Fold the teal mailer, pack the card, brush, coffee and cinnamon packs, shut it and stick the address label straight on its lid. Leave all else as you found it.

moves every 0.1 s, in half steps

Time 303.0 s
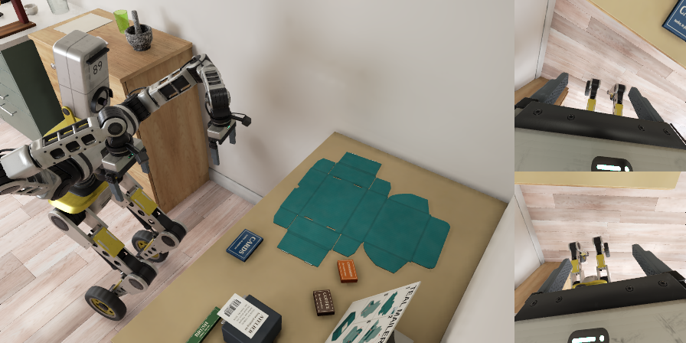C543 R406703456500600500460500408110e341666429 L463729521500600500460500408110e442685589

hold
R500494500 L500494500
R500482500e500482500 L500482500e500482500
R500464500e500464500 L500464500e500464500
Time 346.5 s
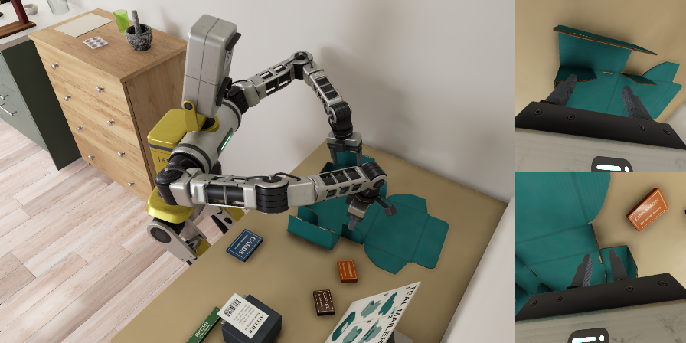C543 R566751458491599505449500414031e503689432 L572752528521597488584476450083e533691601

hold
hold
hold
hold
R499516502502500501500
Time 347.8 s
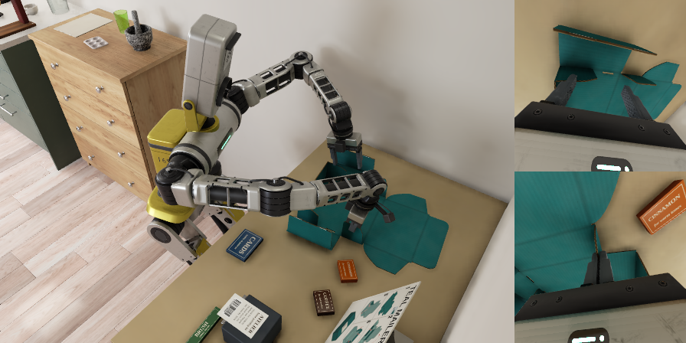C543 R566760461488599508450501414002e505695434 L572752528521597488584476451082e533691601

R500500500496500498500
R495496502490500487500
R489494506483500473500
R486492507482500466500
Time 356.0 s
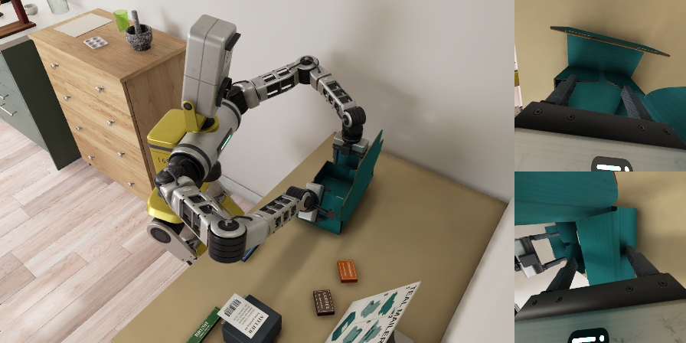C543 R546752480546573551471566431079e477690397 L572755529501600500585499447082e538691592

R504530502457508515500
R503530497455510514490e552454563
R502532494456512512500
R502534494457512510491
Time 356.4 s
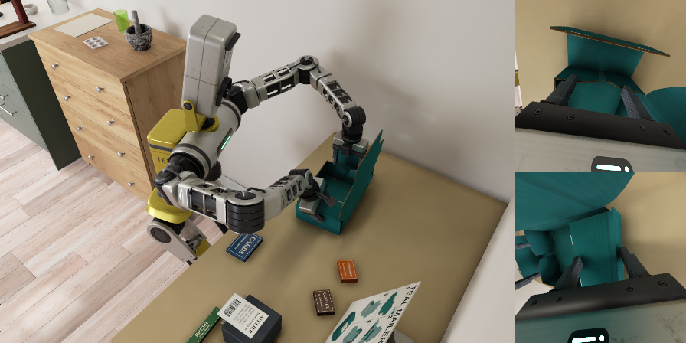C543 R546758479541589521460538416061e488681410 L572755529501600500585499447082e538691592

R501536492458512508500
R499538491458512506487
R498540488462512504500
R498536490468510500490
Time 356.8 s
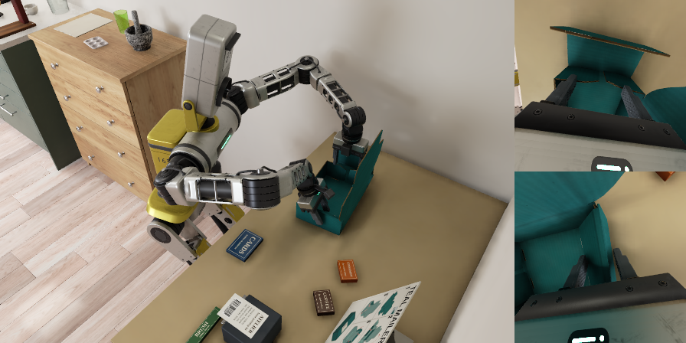C543 R546765478539592492452512413038e497678425 L572755529501600499585499447082e538691592

R498532490472508495500
R497524492480506496493
R496512490489504500500
R496502490495504502487
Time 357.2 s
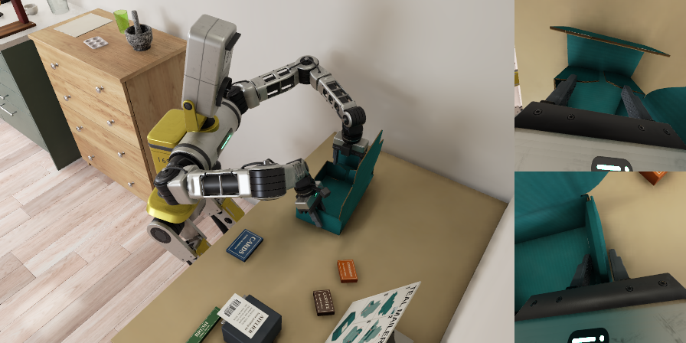C543 R545768477541589479449503414027e501679433 L572755529501600499585499447082e538691592

R495498487494504504500
R494498484494502504490
R496502488497502503490
R498504490497502503490
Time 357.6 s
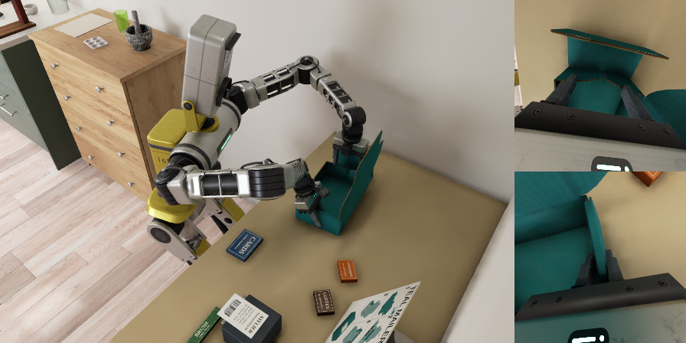C543 R544768475540589478448502415020e500678432 L572755529501600499585499447082e538691592

R499502493497502503490
R500502494497500503490
hold
hold
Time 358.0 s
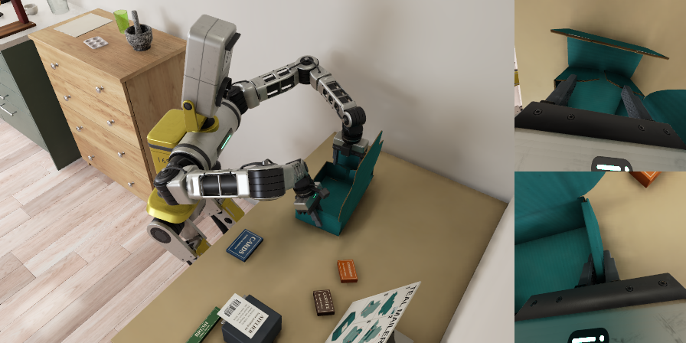C543 R544768475540589478448502415014e500678432 L572755529501600499585499447082e538691592

hold
R503502499497500501495
R503500499
hold
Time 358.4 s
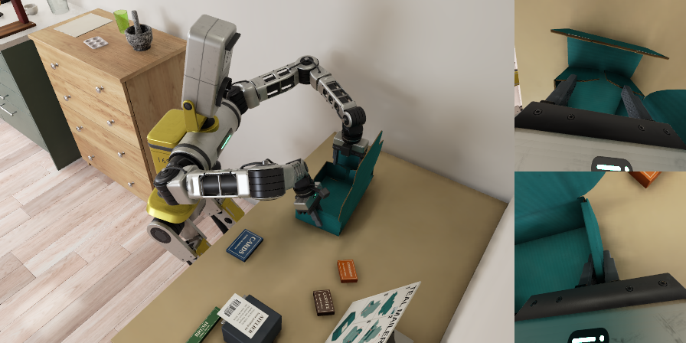C543 R544768474540589477448501414013e500678432 L572755529501600499585499447082e538691592

hold
R503502499497500501504
hold
hold
R502500501
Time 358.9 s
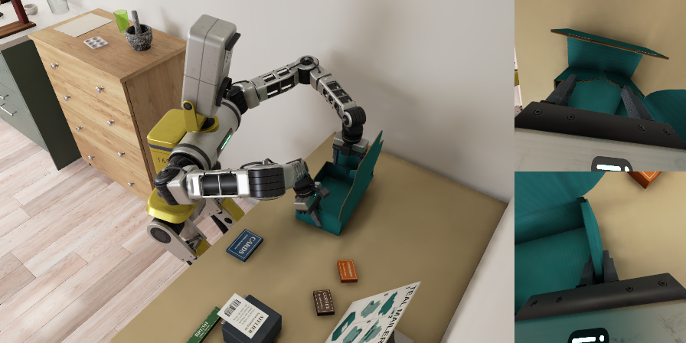C543 R544768474539589477448501414012e500678432 L572755529501600499585499447082e538691592

R502498501
hold
hold
hold
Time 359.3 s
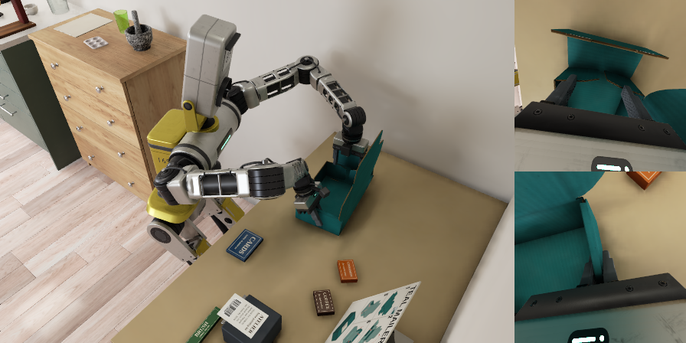C543 R544767474539589476448500414010e500677432 L572755529501600500585499447082e538691592

hold
hold
R504512502
R504522502e507508509
R503526503
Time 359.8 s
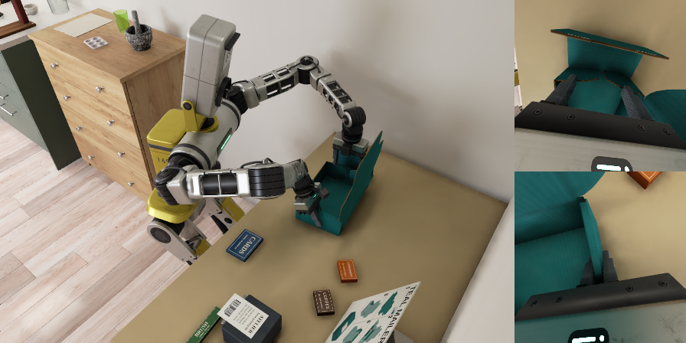C543 R544768474540589476448500414011e500678433 L572755529501600499585499447082e538691592

R503532503
R503534503
R503534503
R503538503
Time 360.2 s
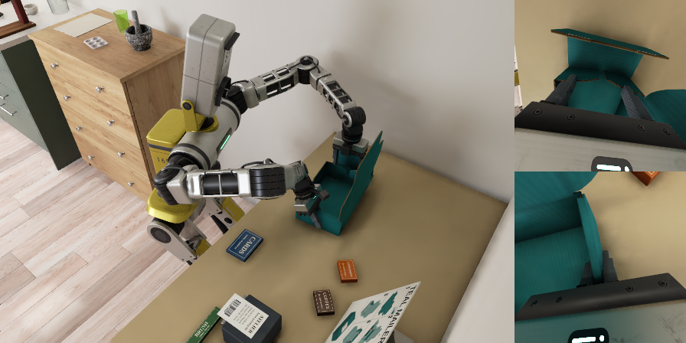C543 R544770474539589476448500414010e501679433 L572755529501600500585499447083e538691592

R503542503
hold
hold
R506536502
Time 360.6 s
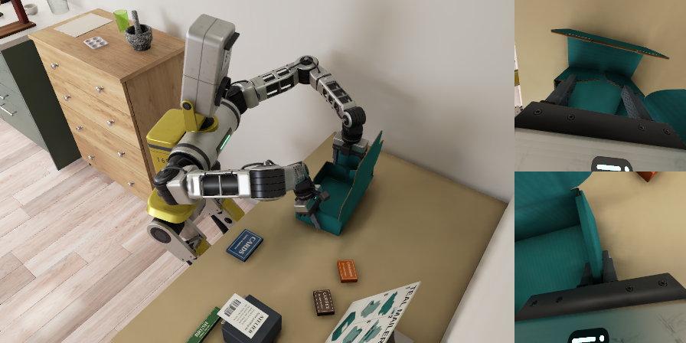C543 R544771474538590477448500415010e501680433 L572755529501600500585499447082e538691592

hold
hold
R506528502499500497500 L497492503501498503500
R504520502 L492470503501496503500
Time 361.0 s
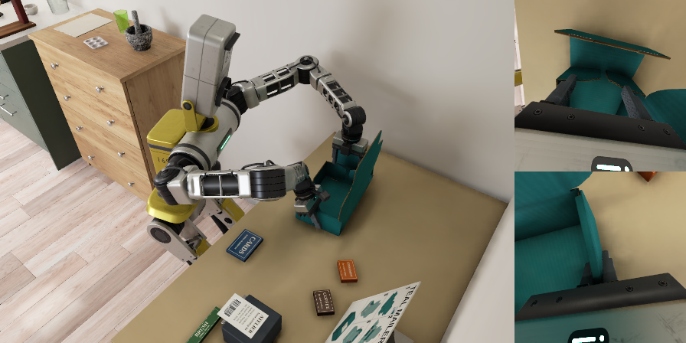C543 R544771474537590477448500415010e501680433 L571753529500600500585500447083e538691592

R504512500 L496468500
R503504499500500500500 L499482502498504499500
R505502493498498499500 L503482508492534499500
R506502485499496497500 L505468515484564496511e480494537
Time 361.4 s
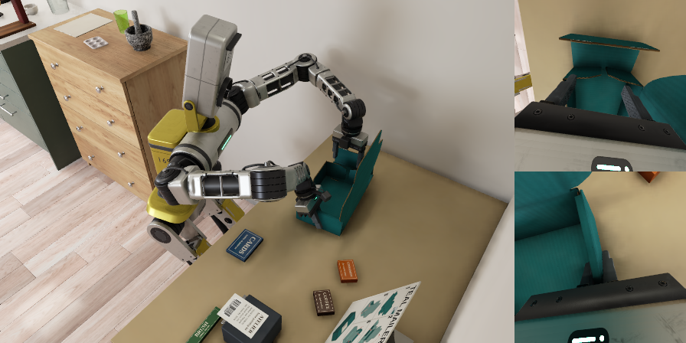C543 R544771474537590478449500414010e501679432 L571748530500600496576497435083e536689595

R506502474499492497500 L501464513482576492500
R508504466498488499500 L498470504480574492519
R510504456498484499500 L496480494477570493500
R510504454499482497500 L498484490476568490521
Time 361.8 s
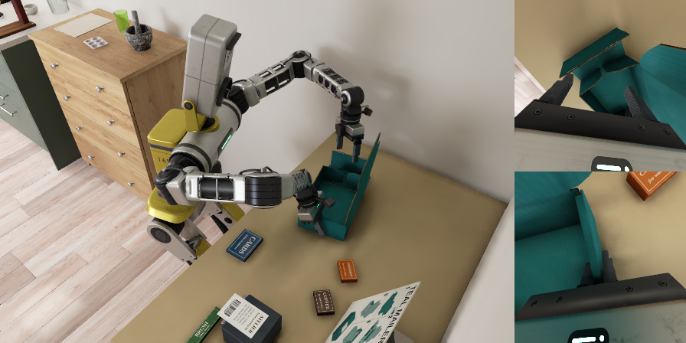C543 R546771466539590482458500409009e498679426 L570742531500598479531480407104e532690602

R510504456499484497500e479506457 L498486490474568485500
R510504461499486497500e480518455 L500488494473568482506
R508504471499490497500e484516465 L506488500472570478500
R506504481499492497500 L511488505473568476500
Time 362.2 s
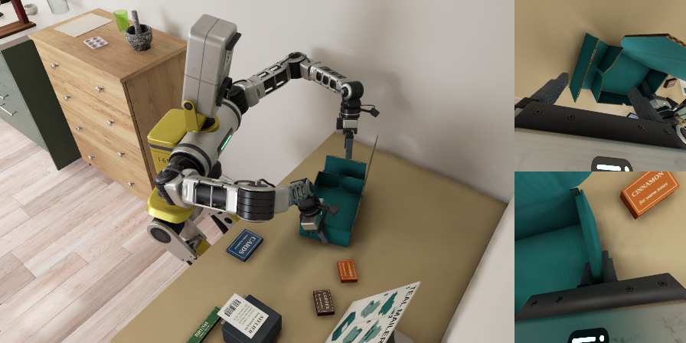C543 R547771459541590486466500406009e493680417 L571739530499592460478461411110e529695608

L508492506484544482500
hold
hold
hold
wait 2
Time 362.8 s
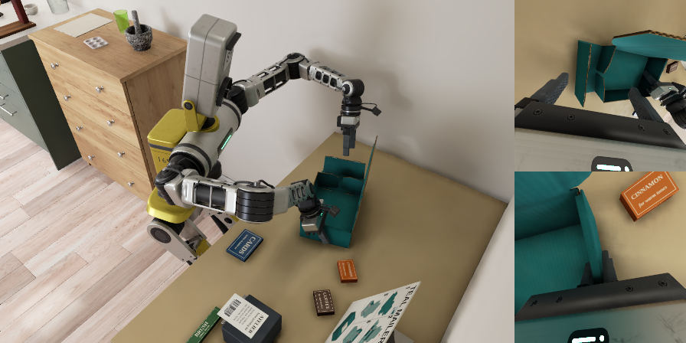C543 R547771459541590486467500406009e493681416 L572738531498590456465458416110e527696610

L501546503490502504500
L502592505479504509500
L504608506475504509500e487544516
L502596501478502506500e492534510
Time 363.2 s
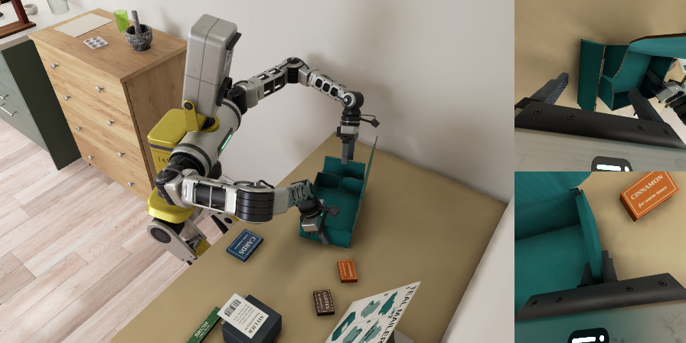C543 R547771459540590486467500406009e493681416 L572753531493584446465447423110e526703613

L498574495483502504500
L495550487490502504500
L492522477495500502500
L488506467
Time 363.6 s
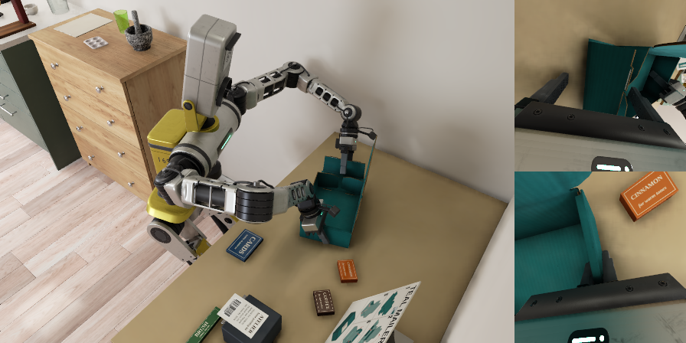C543 R547771459541590486467500406009e493681416 L572763530491579439466440427110e526707613

L483498452495502502500
L481484447492502503500
L486464460488502504500
L490448472485502505500
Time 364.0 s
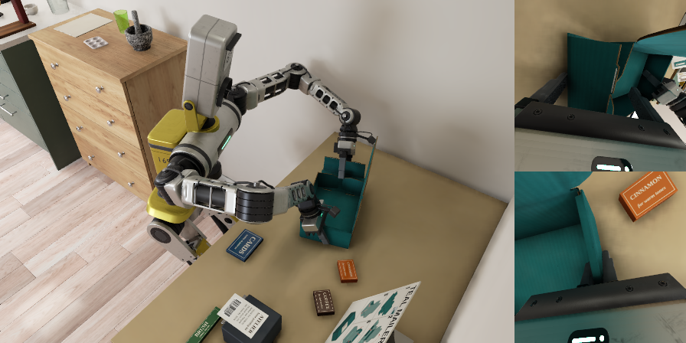C543 R547771458541590486467500406009e493681416 L569760521490577437467437430110e528707610

R502504501 L489446469482502506500
L487450464482502506500
L484456456477504508500
L484466454475504507500e509504489
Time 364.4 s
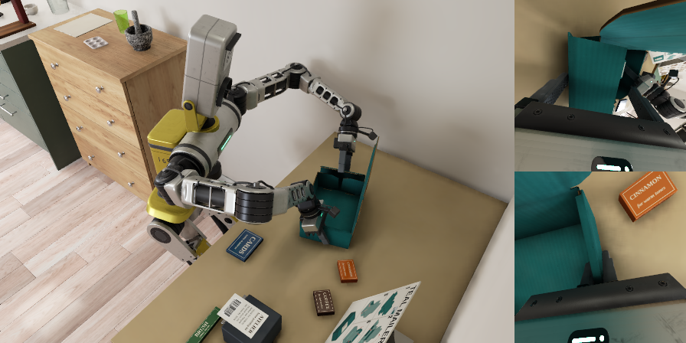C543 R547771458541590486467500406009e492681416 L566749514485567427469427439110e528707609

L492490473488502504500
L499510493503500497478
L502524501520498489500
L501528498531494483483
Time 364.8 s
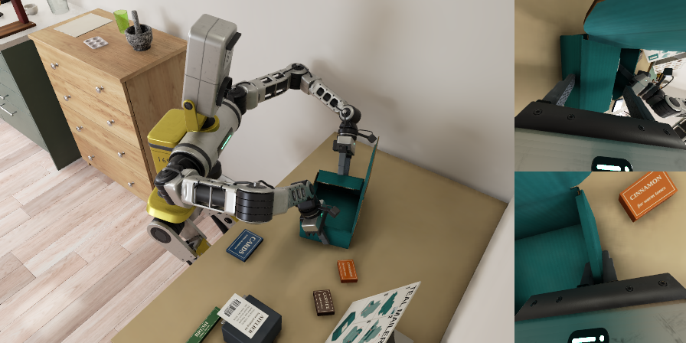C543 R547771458541590486467500406009e493681416 L565750511487568428467429438088e530706608

L501528498537492479500
L501530498539492475491
L502532501537490474500
L504532502537490474490
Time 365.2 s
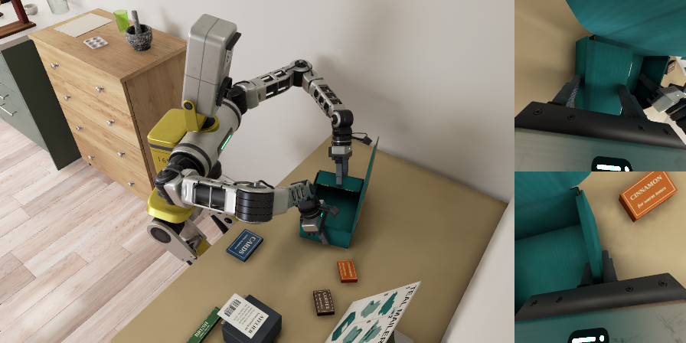C543 R547771458541590486467500406009e493681416 L565756510505586449461455420070e533700603

L505534504535488473500e520472463
L506536507531488472487
L506540511527488472500
L507538509522490474490
